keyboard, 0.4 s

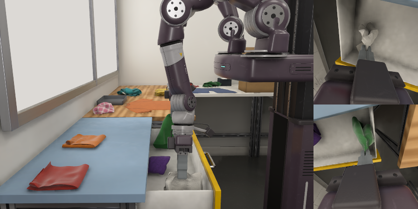R 79 292 1249, -2 100 0, 1 0 100, 2. L 74 368 757, -3 97 -23, -1 23 97, 4. Base. Camera 1136, 0 19 98, 100 1 0

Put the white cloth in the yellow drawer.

L> d1 f22 w20 k4 x1
